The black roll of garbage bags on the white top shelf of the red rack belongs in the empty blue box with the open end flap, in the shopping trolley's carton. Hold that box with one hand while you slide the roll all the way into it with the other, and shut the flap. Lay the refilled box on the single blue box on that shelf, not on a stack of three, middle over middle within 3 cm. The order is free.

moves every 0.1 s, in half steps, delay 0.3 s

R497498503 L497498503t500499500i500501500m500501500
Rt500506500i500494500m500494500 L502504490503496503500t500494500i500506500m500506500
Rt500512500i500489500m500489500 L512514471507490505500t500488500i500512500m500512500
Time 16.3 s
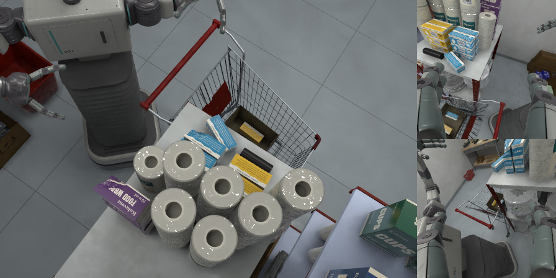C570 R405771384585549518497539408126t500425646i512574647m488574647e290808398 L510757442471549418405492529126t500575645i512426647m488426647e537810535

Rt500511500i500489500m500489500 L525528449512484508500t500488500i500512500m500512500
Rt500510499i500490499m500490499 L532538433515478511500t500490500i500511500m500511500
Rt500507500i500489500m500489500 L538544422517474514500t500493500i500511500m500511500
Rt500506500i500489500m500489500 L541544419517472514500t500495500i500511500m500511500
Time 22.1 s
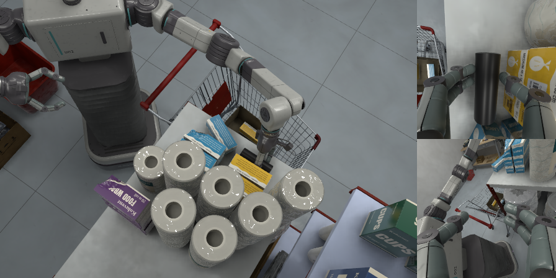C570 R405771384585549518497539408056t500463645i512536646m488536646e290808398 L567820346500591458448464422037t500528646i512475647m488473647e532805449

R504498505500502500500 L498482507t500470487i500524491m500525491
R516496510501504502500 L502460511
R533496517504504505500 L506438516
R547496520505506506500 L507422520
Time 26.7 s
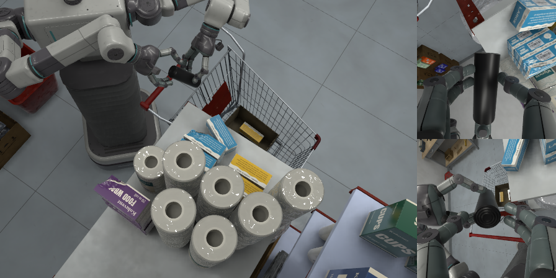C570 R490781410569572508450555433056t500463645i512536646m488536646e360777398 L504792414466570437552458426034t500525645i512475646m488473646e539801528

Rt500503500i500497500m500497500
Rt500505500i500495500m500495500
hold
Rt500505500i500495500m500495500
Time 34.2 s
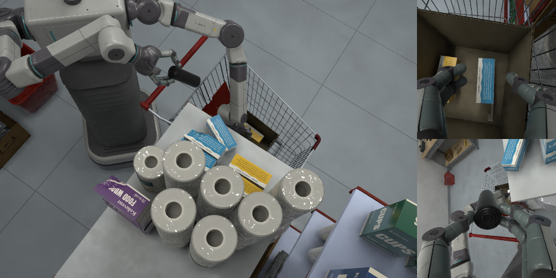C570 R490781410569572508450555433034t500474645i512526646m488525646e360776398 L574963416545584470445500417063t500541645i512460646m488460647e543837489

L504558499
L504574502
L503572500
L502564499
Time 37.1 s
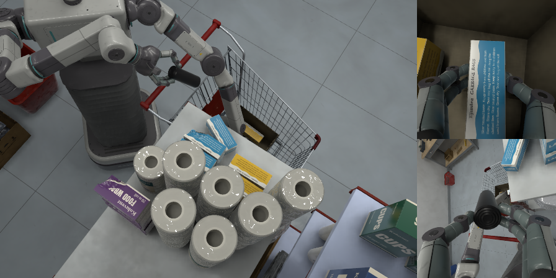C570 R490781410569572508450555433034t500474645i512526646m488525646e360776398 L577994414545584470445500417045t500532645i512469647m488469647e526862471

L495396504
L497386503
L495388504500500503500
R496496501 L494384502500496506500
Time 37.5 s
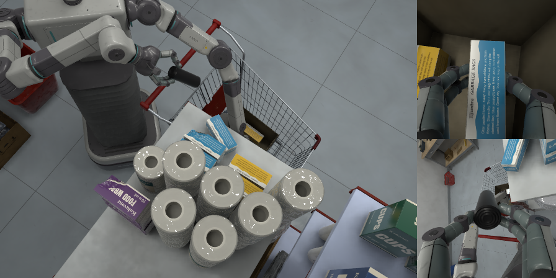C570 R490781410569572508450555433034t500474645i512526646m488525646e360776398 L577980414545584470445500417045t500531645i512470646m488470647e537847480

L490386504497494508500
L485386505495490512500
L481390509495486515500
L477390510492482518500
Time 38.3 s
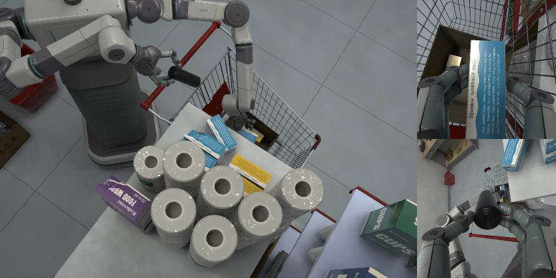C570 R490781410569572508450555433034t500474645i512526646m488525646e359776397 L572932417537588470457488410045t500531645i512470646m488470647e546817507

R445476497506496479500 L470388508488478523500e484468561
R456478501506496482500 L468392506491480523500
R470484502504498486500e468512491 L468390506490478525500
R486490502e483504496 L468392506490478525500
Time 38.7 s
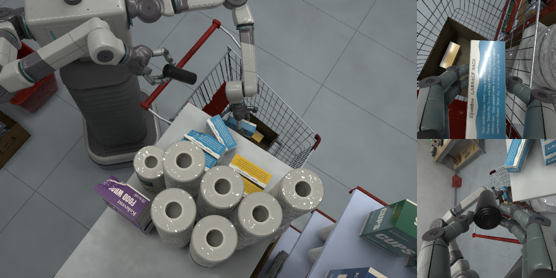C570 R482777409577563511458563434034t500474645i512526646m488525646e348782392 L566909419527591468475474407045t500531645i512470646m488470647e543807520

Re499502498 L469394503488480523500
R497498503 L464396502490480522500
L462394499491480523500e487496527
L458390497491480523500e488502523
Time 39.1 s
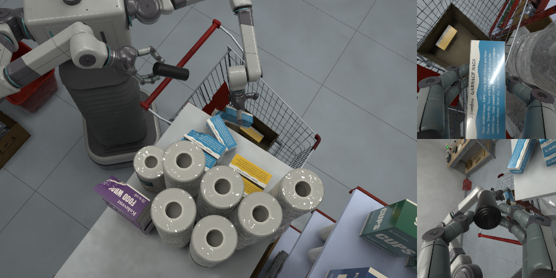C570 R477775409582556514464567435034t500474645i512526646m488525646e343784391 L558885420516592464496465407045t500531645i512470646m488470647e538802531

L458396497491480521500e490498519
L458394497490480522500e492500515
L458394497490480522500e495502510
L456394495490480522500e498504504
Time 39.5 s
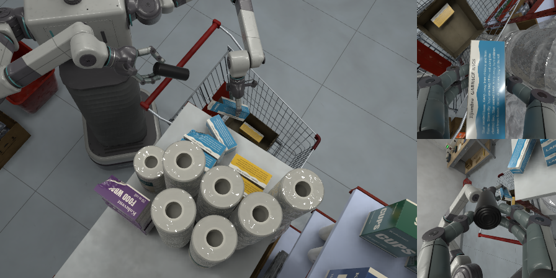C570 R477775409581557514464567435034t500474645i512526646m488525646e343784391 L551866419507591460514459410045t500531645i512470646m488470647e536801535

L455396497490480522500
L454400495491482521500
L452400494492484518500
L451412495493488514500
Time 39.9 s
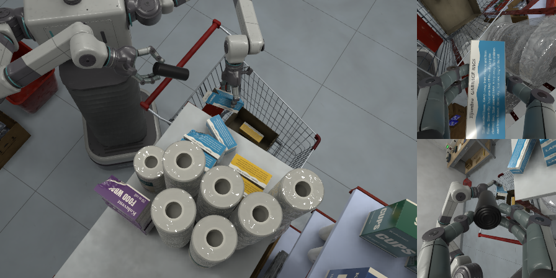C570 R477775409581557514464567435034t500474645i512526646m488525646e343784391 L541840418499588453537456418045t500531645i512470646m488470647e534801538

L449424496495492510500
L459446498e513508475
R497496503499500498500 L469462501
L484480500
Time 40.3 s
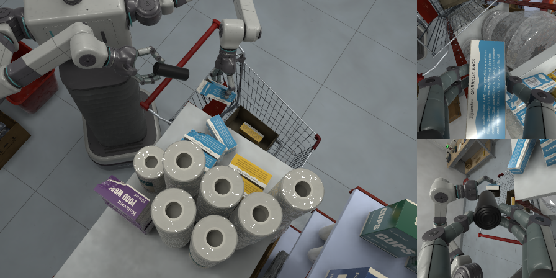C570 R477775409581557514464567435034t500474645i512526646m488525646e343784391 L532822416494585448550457425045t500531645i512470646m488470647e536801536

L493492501
hold
hold
hold
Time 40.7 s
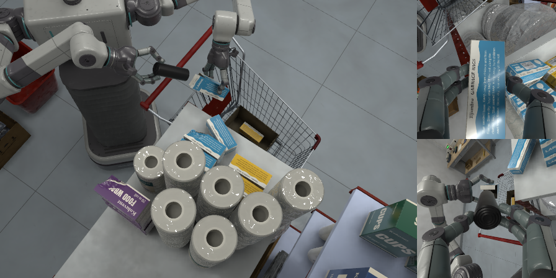C570 R477775409582556513464567435034t500474645i512526646m488525646e343784391 L526814416493585447552458426045t500531645i512470646m488470647e538802532

R510510505503498500500
R524524506504498502500
R534526500504498502500
R537522494
R533520492
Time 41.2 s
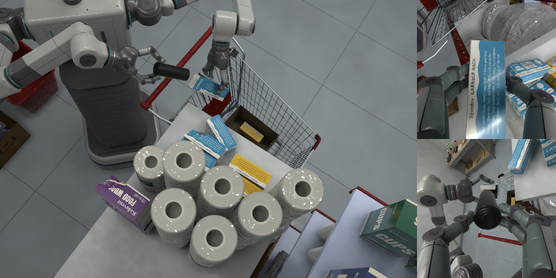C570 R479777410581557515465568435034t500474645i512526646m488525646e345785391 L525814416493585447552458426045t500531645i512470646m488470647e538802532

R524518497
R514514501
R507510502499502498500
R500504500
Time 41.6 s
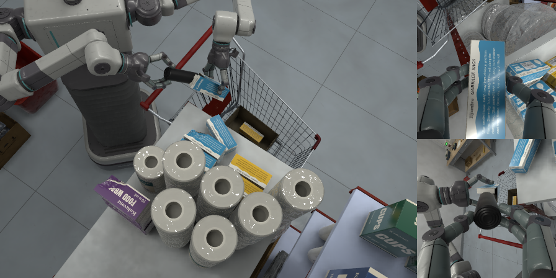C570 R487782408580557516464568436034t500474645i512526646m488525646e352787391 L526814416493585447552458426045t500531645i512470646m488470647e538802532

R496500501497502503500
R500496506497504508500
R506490510495506512500e524462519 Li500507499
R510488512493506514500
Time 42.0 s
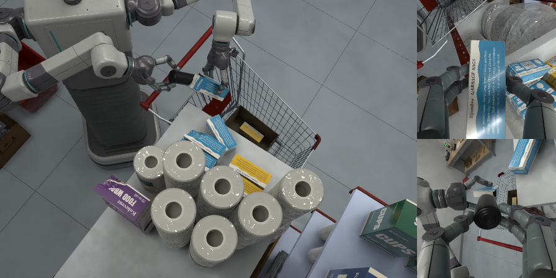C570 R489785408581557515464568436034t500474645i512526646m488525646e353787391 L526814416493585447552458426045t500532645i512470646m488470647e538802532

R512490511493504514500
R513492509496502514500
R512494508498502513500
R505496506
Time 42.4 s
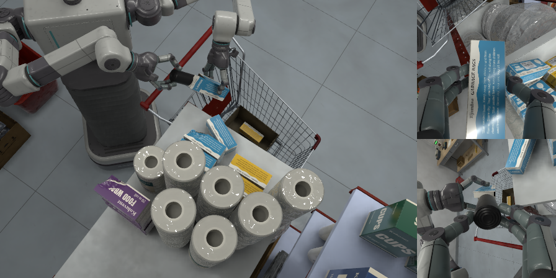C570 R491784409575565510455561435034t500474645i512526646m488525646e358780395 L526814416493585447552458426045t500531645i512470646m488470647e538802532

hold
hold
hold
hold
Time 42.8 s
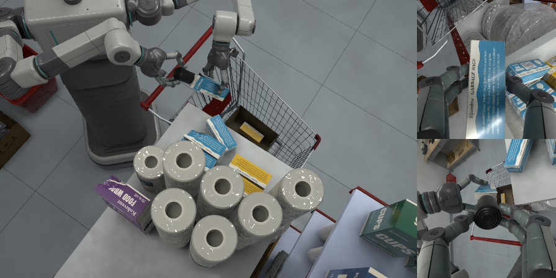C570 R494784410570571508450557434034t500474645i512526646m488525646e362777398 L526814416493585447552458426045t500531645i512470646m488470647e538802532

R507502505498500501500
R517510507498500504500
R522516507498500504500
R524518506 L497496503
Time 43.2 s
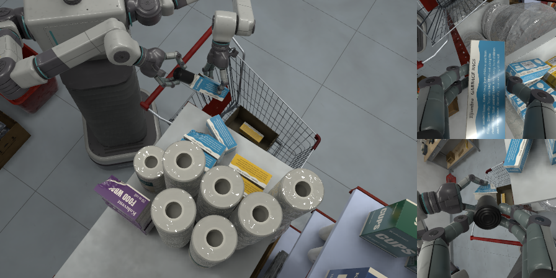C570 R494784410571570508450557434034t500474645i512526646m488525646e363777398 L525814416493585447552458426045t500531645i512470646m488470647e538802532

R525524507498502501500
R526530506
R526532506
R526530506
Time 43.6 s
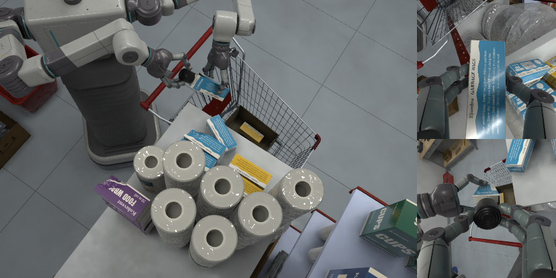C570 R500788411568573507449555434034t500474645i512526646m488525646e369778400 L526814416493585447552458426045t500531645i512469646m488470647e538802532

R522526504
R518520506
R508508503
Rt500529489
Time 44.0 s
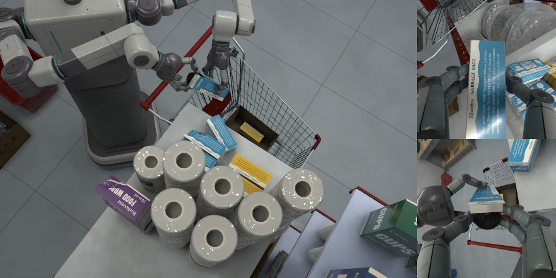C570 R506796412568573506448554434034t500474645i512526646m488525646e374781402 L526814416493585447552458426045t500531645i512469646m488470647e538802532

hold
hold
Rt500522492i500481494m500481494
Rt500508498i500493499m500493499
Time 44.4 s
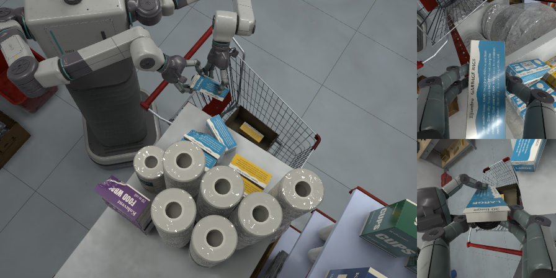C570 R509798413568573506448554434034t500474645i512526646m488525646e375782402 L526814416493585447552458426045t500531645i512469646m488470647e538802532

R497498503t500499500i500501500m500501500
Rt500499500i500501500m500501500
Rt500499500i500502500m500502500
Rt500498500i500502500m500502500
Rt500495500i500505500m500506500
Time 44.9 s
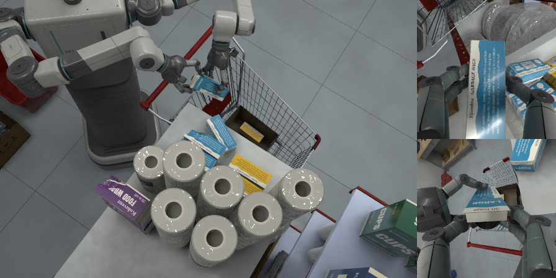C570 R509798413568573506448554434037t500472646i512528647m488526647e375782402 L526814416493585447552458426045t500531645i512469646m488470647e538802532

Rt500492500i500507500m500508500
Rt500494500i500505500m500506500
hold
hold
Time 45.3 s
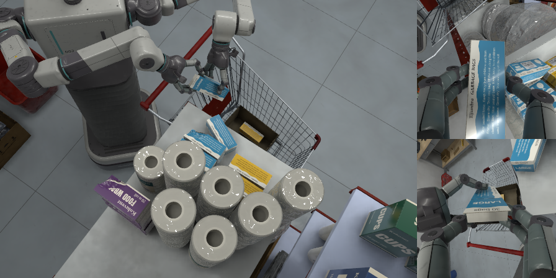C570 R509798413568573506448554434044t500469646i512531647m488530647e375782402 L526814416493585447552458426045t500531645i512469646m488470647e538802532

hold
R493494501
R477484498501498502500e492490499
R461472494503498503500
R446474483
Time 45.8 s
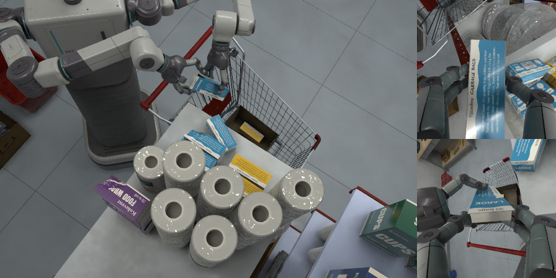C570 R508798412568573506448554434053t500465645i512535647m488534647e375782402 L526814416493585447552458426045t500531645i512469646m488470647e538802532

R439484476501498502500
R445490476
R459494483
R479496494
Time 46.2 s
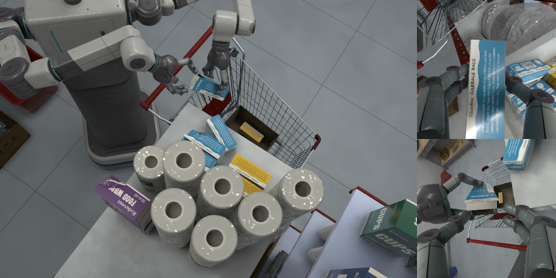C570 R499794409567574508448554434053t500464645i512535647m488534647e367781398 L526814416493585447552458426045t500531645i512469646m488470647e538802532

R493496501
hold
hold
R503492482502496496500
